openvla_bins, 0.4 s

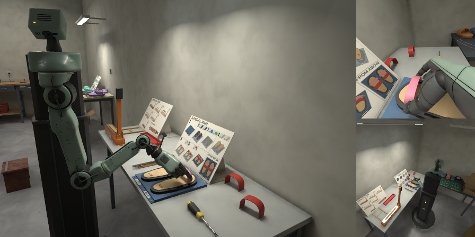R 32 276 1179, 56 61 55, 50 28 -82, 60, tips 19 3 149, 19 109 150, 8 54 76, -13 51 67. Base. Camera 644, 1 -97 -26

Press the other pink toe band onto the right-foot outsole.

129 133 128 120 127 130 99 128 128 128 128 128 128 128 128 128 128 128 128 128 128 128
